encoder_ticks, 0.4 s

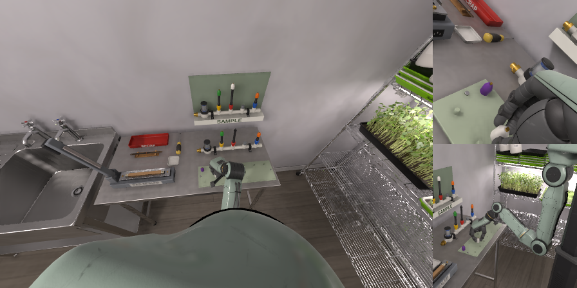R joints -15 -4 124 21 -89 -31, 452 195 58, 0 0 -100, 62 79 0, 14, tips 19 40 149, 31 73 150, 8 73 149, -14 49 73. Torso joints 703. Base. Head 25 51. Camera 99 32 818, 57 27 -78, 42 -91 0
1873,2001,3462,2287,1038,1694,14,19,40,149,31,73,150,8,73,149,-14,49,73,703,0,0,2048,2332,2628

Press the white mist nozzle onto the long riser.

1906,2155,3443,2308,901,1720,0,21,52,145,30,66,148,8,68,147,-14,51,68,703,0,0,2048,2331,2628
